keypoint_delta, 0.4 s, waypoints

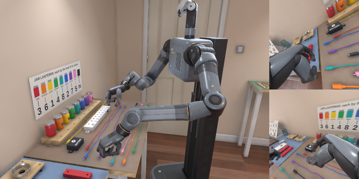R -123 421 1006, -7 71 -70, -100 -7 2, 13, tips 24 26 124, 25 67 124, 6 44 75, -13 40 67. L -109 551 715, -1 100 0, 98 1 19, 6, tips 17 -30 107, 25 -62 109, 6 -44 75, -13 -40 66. Base. Camera 617, 0 31 95, 100 -1 0

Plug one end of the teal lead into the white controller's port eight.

R502502499496498498505499498t500500500i500500500m500500500r500500500 L507550524505500501496500499t500500500i500500500m500500500r500499500 B500500500
